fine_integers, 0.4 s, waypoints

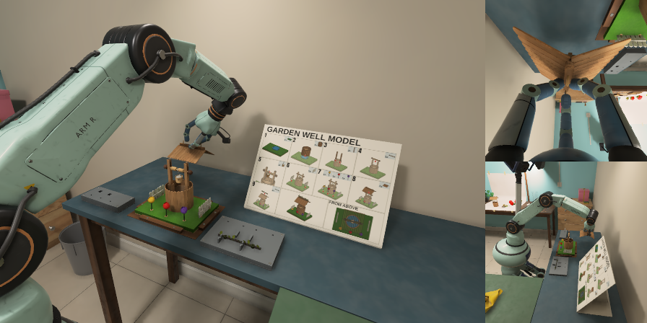R 589 64 175, 3 63 -78, -85 42 31, 17, tips 0 -11 147, 11 8 147, -21 12 147. Base. Camera -148 -398 454, 87 31 -37, 35 -94 4
58931,6391,17468,-12970,23358,8076,1684,0,-1141,14733,1059,787,14675,-2140,1224,14711,0,0,0

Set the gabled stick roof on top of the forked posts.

51640,4942,23642,-13072,23472,8085,220,0,-896,14646,625,380,14446,-2146,1229,14707,25,19,6
